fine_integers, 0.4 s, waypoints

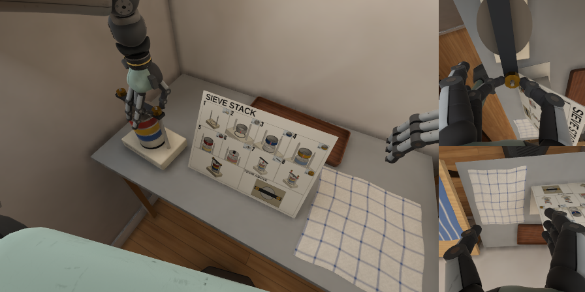R 404 -298 394, 1 0 -100, 24 97 0, 112, tips 0 -65 145, 23 64 147, 0 64 147, -23 64 147. L 544 322 256, 0 -1 -100, 84 -54 0, 23, tips 0 22 145, 23 -79 145, 0 -19 146, -23 -84 143. Base. Camera 128 18 689, 59 14 -80, 24 -97 0
40373,-29770,39355,3828,31083,15,11190,0,-6522,14484,2303,6364,14716,0,6438,14661,-2303,6399,14660,54370,32210,25611,27539,14955,-78,2335,0,2214,14468,2303,-7861,14507,0,-1892,14586,-2303,-8431,14294,0,0,0

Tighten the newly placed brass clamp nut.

40356,-29789,39339,3695,31084,26,11317,0,-6557,14473,2303,6396,14709,0,6428,14660,-2303,6315,14738,54370,32210,25611,28611,12788,-97,865,0,921,13996,2303,-7823,14524,0,-410,14061,-2303,-8990,13971,19,8,0
